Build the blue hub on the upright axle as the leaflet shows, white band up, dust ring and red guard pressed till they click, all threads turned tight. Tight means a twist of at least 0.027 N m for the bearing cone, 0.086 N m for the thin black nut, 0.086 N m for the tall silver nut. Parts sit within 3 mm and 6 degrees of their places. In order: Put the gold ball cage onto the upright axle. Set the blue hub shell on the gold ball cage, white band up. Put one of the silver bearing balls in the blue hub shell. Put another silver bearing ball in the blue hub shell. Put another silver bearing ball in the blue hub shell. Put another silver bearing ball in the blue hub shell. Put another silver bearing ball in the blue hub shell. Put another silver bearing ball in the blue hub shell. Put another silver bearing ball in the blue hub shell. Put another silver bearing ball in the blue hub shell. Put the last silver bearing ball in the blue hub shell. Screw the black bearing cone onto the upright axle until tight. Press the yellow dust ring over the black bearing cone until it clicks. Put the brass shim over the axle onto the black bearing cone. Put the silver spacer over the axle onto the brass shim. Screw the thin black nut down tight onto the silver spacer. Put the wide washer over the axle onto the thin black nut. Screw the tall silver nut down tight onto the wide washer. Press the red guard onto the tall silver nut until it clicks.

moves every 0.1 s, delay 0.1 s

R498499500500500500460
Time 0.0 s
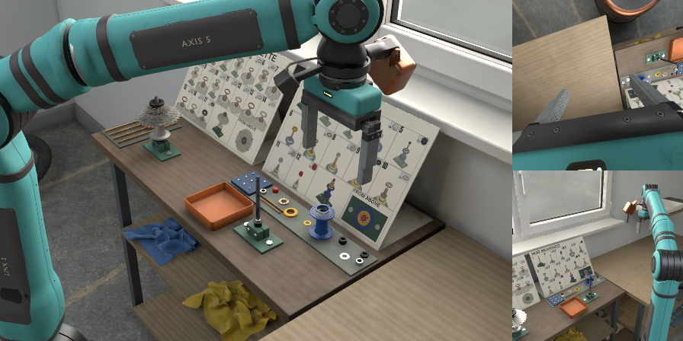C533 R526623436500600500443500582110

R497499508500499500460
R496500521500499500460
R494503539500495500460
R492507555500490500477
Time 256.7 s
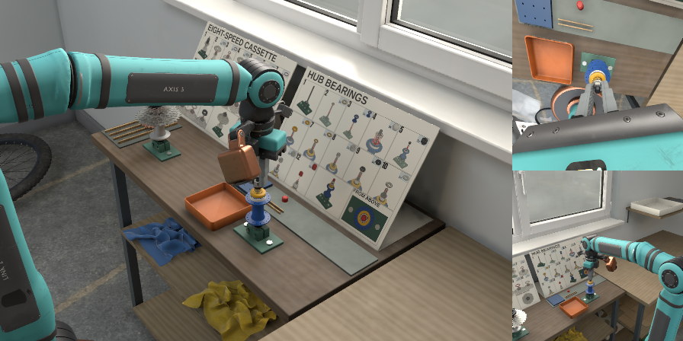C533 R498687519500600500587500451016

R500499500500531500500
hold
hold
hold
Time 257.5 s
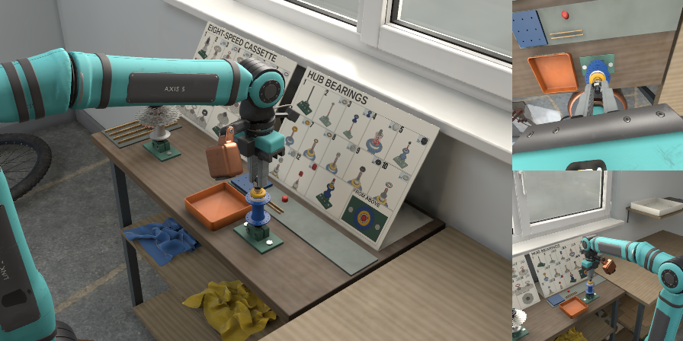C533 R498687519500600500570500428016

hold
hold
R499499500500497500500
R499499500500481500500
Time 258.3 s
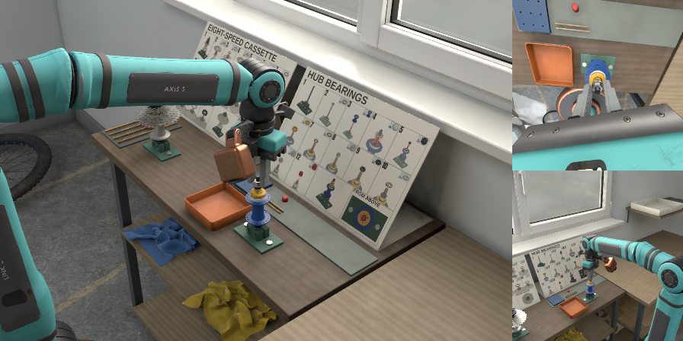C533 R498687519500600500587500450022

R499498499500437499500
R499498500500452499500
hold
hold
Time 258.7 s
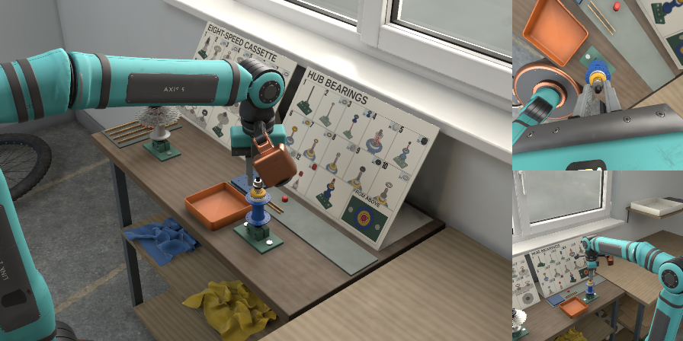C533 R498687519500600500599500513022

hold
hold
hold
R500499499500500500478
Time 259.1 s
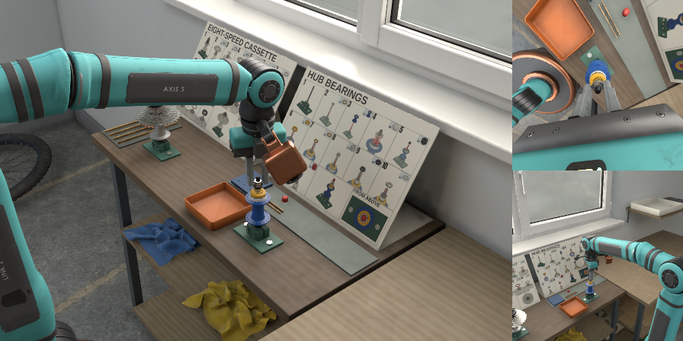C533 R498687519500600500597500524022

hold
hold
hold
R499499499500503500500
R499499499500521500500
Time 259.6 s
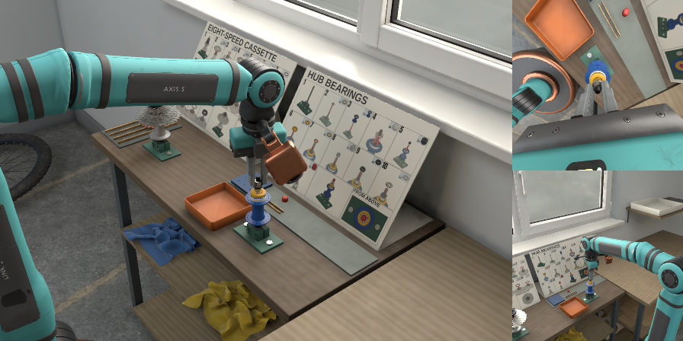C533 R498687519500600500597500524016

R499499499500539500500
R499499499500540500500
hold
hold
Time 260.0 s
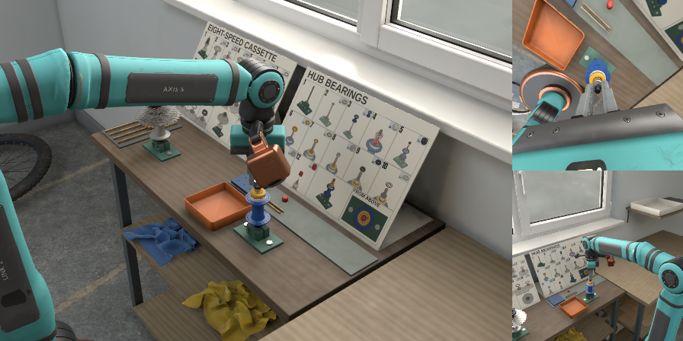C533 R498687519500600500600500492016

hold
hold
hold
R499499500500521500500
R499499500500539500500
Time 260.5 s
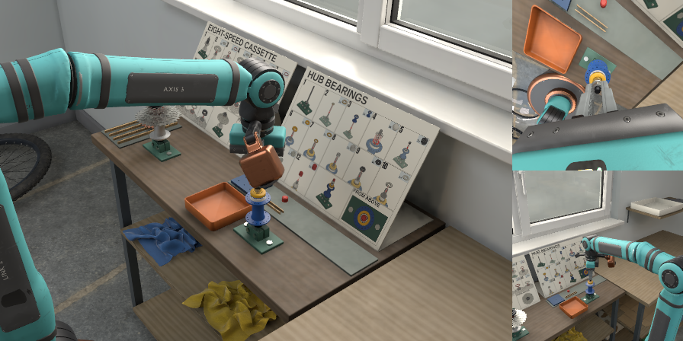C533 R498687519500600500599500486015

R499499500500540500500
R499499500500528500500
hold
hold
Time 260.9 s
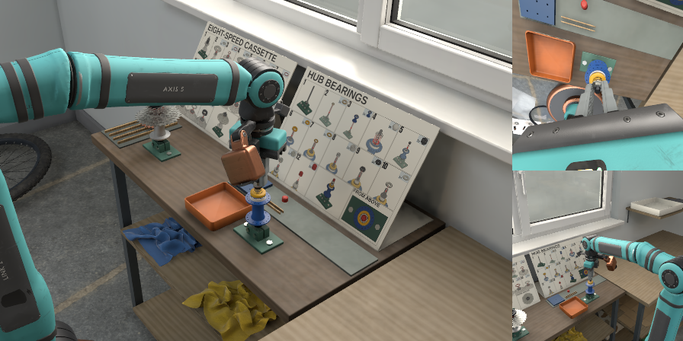C533 R498687519500600500589500454016

hold
hold
R499499499500502500510
hold
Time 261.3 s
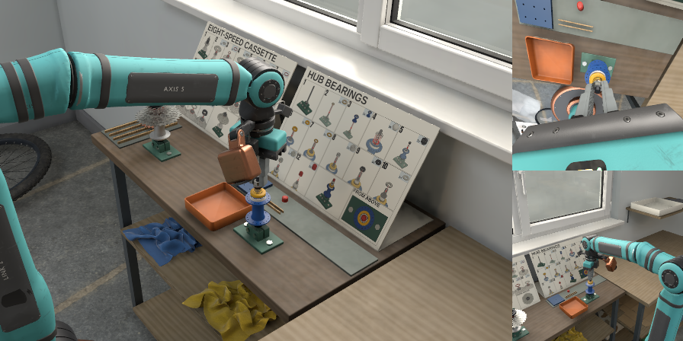C533 R498687519500600500587500451016

hold
hold
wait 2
R502495506500498500500
R506493513500496500500
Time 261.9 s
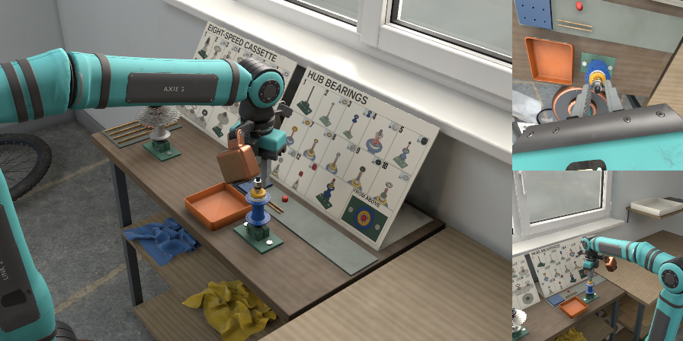C533 R498687519500600500586500449026

R513500527500488500500
R519511538500479500500
R523523547500470500500
R524533551500465500500
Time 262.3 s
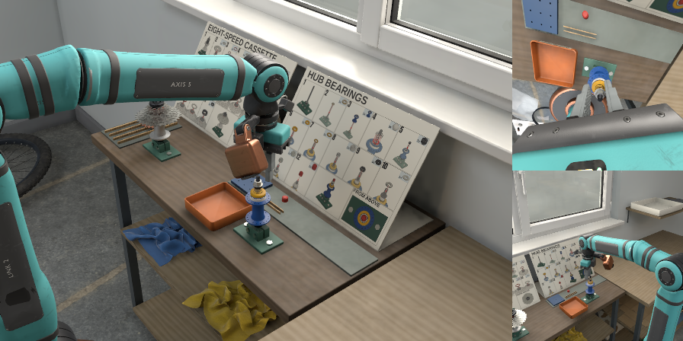C533 R501687525500600500591500458026

R524539552501468500500
R524543550501475500500
R522547547501485500500
R520549543
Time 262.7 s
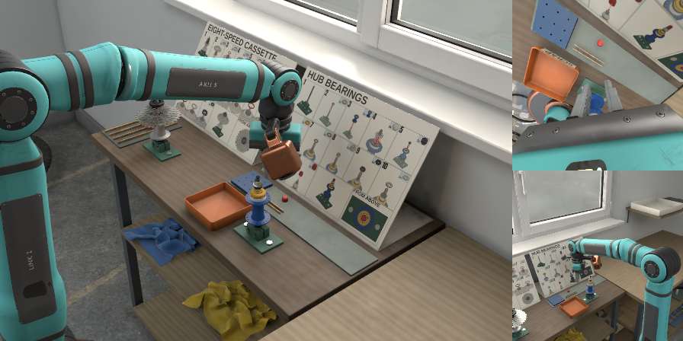C533 R509697540499600500599500489026

R515546534501497499500
R511539523
R506526512
hold
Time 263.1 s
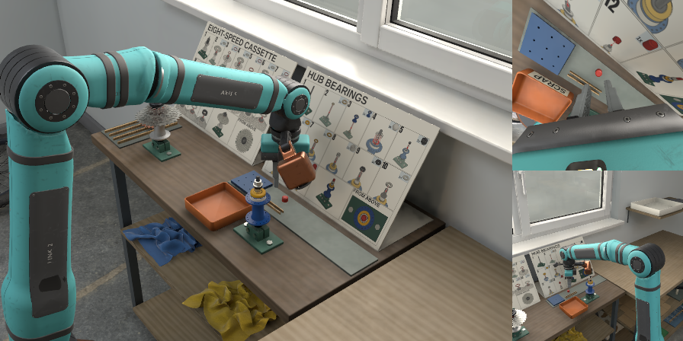C533 R514712552500600500600500496026

R500505502
hold
hold
hold
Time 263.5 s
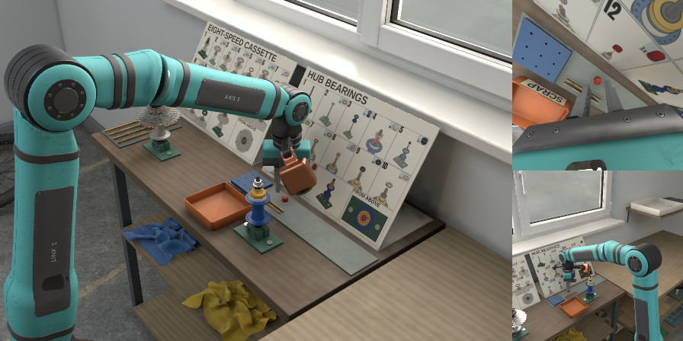C533 R515715553500600500600500496026

R499507499
R499514499
R499519499
R500518500
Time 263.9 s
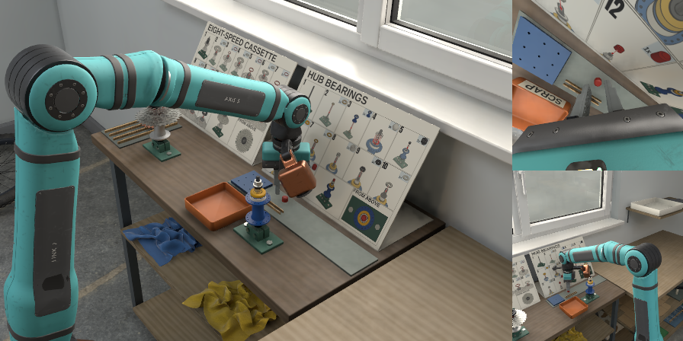C533 R515718553500600500600500496026

R500511500
hold
hold
R499500499
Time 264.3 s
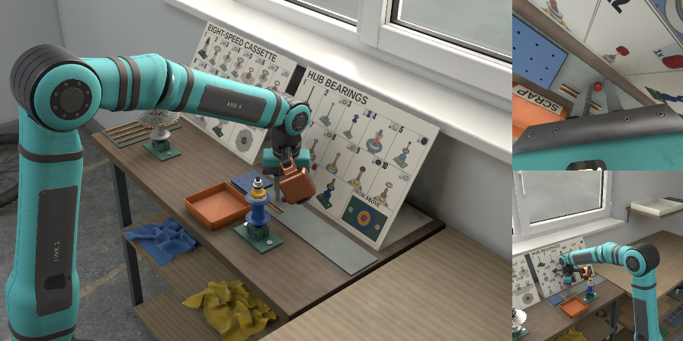C533 R515722553500600500600500496026

hold
hold
R500499500500500500475
hold
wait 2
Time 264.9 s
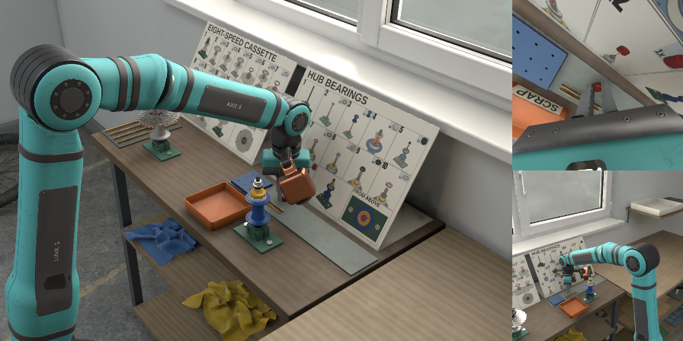C533 R515722553500600500600500496015

R499499499
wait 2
R498488497
R497475495
R494459488
R490448480
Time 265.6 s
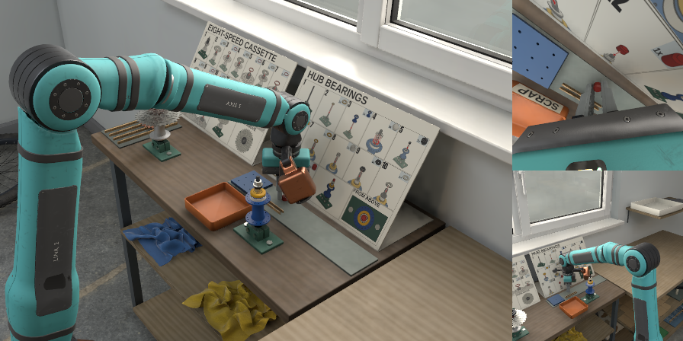C533 R515720553500600500600500496015

R486443472
R483442466
R481444461
R479446458
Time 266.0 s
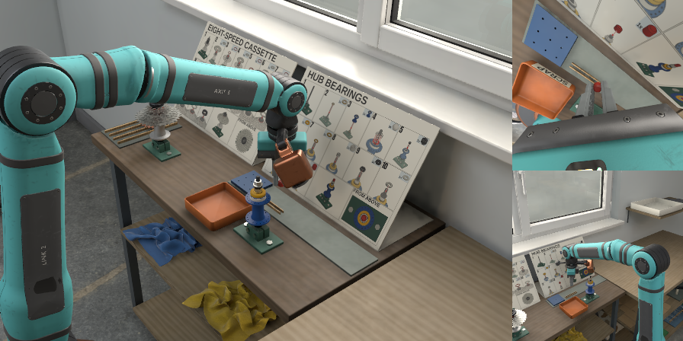C533 R512704546500600501600500496015

R478449456
R477451454
R477456454
R477462455
